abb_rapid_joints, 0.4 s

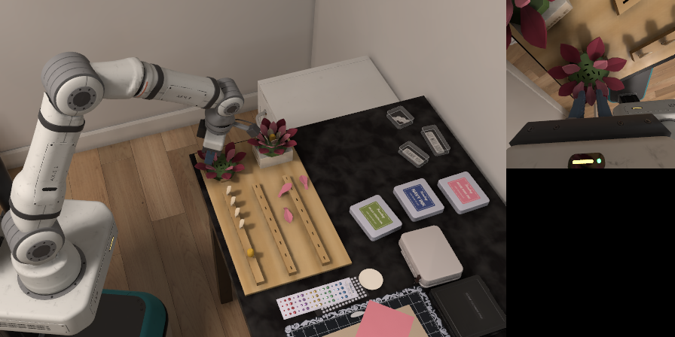R joints -36 22 105 11 64 -147, 416 302 60, -23 4 -97, -5 -100 -3, 20. Torso joints 290. Base. Camera 642 -741 1258, -7 64 -76, 100 9 -2
MoveAbsJ [-35.7,21.6,105.0,10.9,63.5,-147.4], vmax, fine, tool0;
g_MoveTo 19.9;
Set_torso [289.9];
Set_base [0.0,0.0,0.0];

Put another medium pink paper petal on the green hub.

MoveAbsJ [-35.7,21.9,105.2,10.9,63.1,-147.5], vmax, fine, tool0;
g_MoveTo 17.2;
Set_base [-0.2,0.0,0.0];
